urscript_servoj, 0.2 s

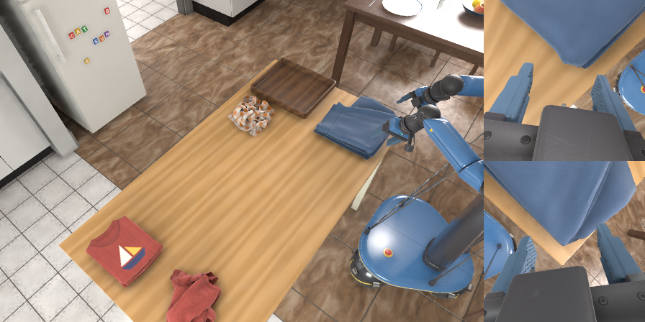R joints -39 -24 120 -19 -74 -22, 347 -89 143, 48 -1 -88, 78 -45 44, 72. L joints -31 -26 121 -15 -71 -31, 353 114 144, 48 0 -88, -79 -44 -43, 69. Torso joints 844. Base. Camera 196 1143 1213, 39 -45 -80, -78 -63 -2
servoj([-0.6818, -0.4225, 2.0981, -0.3325, -1.2939, -0.3862]) # right
rq_move(60) # right
servoj([-0.5469, -0.4538, 2.1202, -0.2644, -1.2394, -0.5362]) # left
rq_move(67) # left
set_torso([0.844])
set_base([0.000, 0.000, 0.0000])

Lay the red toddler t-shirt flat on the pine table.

servoj([-0.6532, -0.3700, 2.1042, -0.2775, -1.3903, -0.3153]) # right
servoj([-0.4685, -0.4167, 2.1351, -0.1982, -1.3230, -0.5084]) # left
rq_move(53) # left
set_base([0.000, 0.000, 0.0001])
